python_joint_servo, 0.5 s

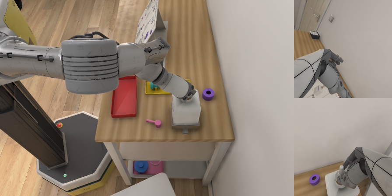R joints 100 69 -120 110 -137 57 -25, 653 -346 210, 43 25 -87, 50 -87 0, 7, tips 16 33 134, 17 65 135, 7 47 71, -11 45 62. L joints 39 60 -10 128 -132 72 -56, 609 173 450, 51 -79 -34, -78 -59 19, 104, tips 9 10 133, 25 -112 135, 7 -113 135, -11 -113 131. Torso joints 762. Base. Camera 379 -828 927, 13 57 -81, 95 -32 -8
right.servo_j([1.753, 1.205, -2.101, 1.915, -2.385, 0.993, -0.429])
right.gripper.move(0.007)
right.move_thumb(0.016, 0.033, 0.134)
right.move_index(0.017, 0.065, 0.135)
right.move_middle(0.007, 0.047, 0.071)
right.move_ring(-0.011, 0.045, 0.062)
left.servo_j([0.689, 1.050, -0.174, 2.233, -2.301, 1.263, -0.973])
left.gripper.move(0.104)
left.move_thumb(0.009, 0.010, 0.133)
left.move_index(0.025, -0.112, 0.135)
left.move_middle(0.007, -0.113, 0.135)
left.move_ring(-0.011, -0.113, 0.131)
torso.move(0.762)
base.move(0.000, 0.000, 0.000)

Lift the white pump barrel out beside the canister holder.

right.servo_j([1.831, 1.250, -2.091, 1.967, -2.311, 1.030, -0.487])
right.gripper.move(0.000)
right.move_thumb(0.017, 0.050, 0.129)
right.move_index(0.020, 0.048, 0.129)
right.move_middle(0.007, 0.048, 0.068)
right.move_ring(-0.011, 0.046, 0.060)
